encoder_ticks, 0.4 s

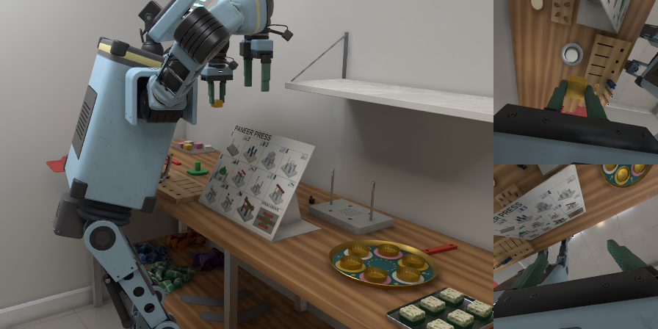R joints 16 121 40 121 -44 100 -133, 290 -319 442, 0 0 -100, 0 -100 0, 110. L joints 124 48 -78 125 113 -103 3, 349 192 328, 0 1 -100, -98 -21 0, 33. Torso joints 467. Base. Camera -282 -1678 603, 36 90 -25, 93 -37 2
2233,3428,2501,3425,1549,3184,540,110,3461,2594,1158,3475,3328,878,2086,33,467,0,0,2048

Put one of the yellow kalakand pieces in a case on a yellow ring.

2233,3428,2501,3425,1549,3184,540,110,3461,2594,1158,3475,3328,878,2086,32,467,-5,-60,2037
